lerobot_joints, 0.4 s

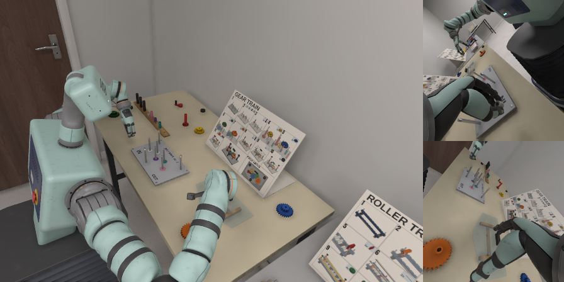R joints 13 94 22 123 135 -79 5, 435 -299 127, 0 0 -100, 57 82 0, 81, tips 13 -10 103, 18 89 104, 3 90 105. L joints 25 71 16 135 144 -106 5, 360 246 87, 0 0 -100, -10 100 0, 7, tips 12 -29 104, 20 -49 105, 5 -47 106. Torso joints 119. Base. Camera 58 -768 807, 49 65 -59, 82 -56 7
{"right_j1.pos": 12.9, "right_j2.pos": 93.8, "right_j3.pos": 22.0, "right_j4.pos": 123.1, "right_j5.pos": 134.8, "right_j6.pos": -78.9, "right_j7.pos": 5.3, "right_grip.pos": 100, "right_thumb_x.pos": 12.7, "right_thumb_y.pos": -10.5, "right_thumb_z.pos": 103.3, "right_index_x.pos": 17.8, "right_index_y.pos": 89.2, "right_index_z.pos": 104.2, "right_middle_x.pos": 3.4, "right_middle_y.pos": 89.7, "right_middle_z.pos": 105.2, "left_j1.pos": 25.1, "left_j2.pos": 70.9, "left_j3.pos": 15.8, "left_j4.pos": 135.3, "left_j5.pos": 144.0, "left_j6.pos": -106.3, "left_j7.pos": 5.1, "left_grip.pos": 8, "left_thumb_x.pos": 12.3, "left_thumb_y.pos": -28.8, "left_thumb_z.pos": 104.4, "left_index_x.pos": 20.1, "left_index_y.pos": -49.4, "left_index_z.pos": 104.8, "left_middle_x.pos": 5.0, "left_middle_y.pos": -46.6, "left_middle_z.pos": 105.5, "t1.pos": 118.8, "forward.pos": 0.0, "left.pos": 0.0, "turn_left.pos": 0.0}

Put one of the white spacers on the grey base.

{"right_j1.pos": 13.0, "right_j2.pos": 93.9, "right_j3.pos": 22.0, "right_j4.pos": 123.0, "right_j5.pos": 134.9, "right_j6.pos": -78.9, "right_j7.pos": 5.3, "right_grip.pos": 100, "right_thumb_x.pos": 12.6, "right_thumb_y.pos": -10.3, "right_thumb_z.pos": 103.3, "right_index_x.pos": 17.8, "right_index_y.pos": 89.0, "right_index_z.pos": 104.3, "right_middle_x.pos": 3.4, "right_middle_y.pos": 89.6, "right_middle_z.pos": 105.3, "left_j1.pos": 48.0, "left_j2.pos": 69.5, "left_j3.pos": -4.5, "left_j4.pos": 127.6, "left_j5.pos": 151.5, "left_j6.pos": -111.0, "left_j7.pos": 0.0, "left_grip.pos": 0, "left_thumb_x.pos": 12.3, "left_thumb_y.pos": -36.8, "left_thumb_z.pos": 102.4, "left_index_x.pos": 19.1, "left_index_y.pos": -44.9, "left_index_z.pos": 103.8, "left_middle_x.pos": 5.0, "left_middle_y.pos": -43.1, "left_middle_z.pos": 104.0, "t1.pos": 118.3, "forward.pos": 0.0, "left.pos": 0.0, "turn_left.pos": 0.0}
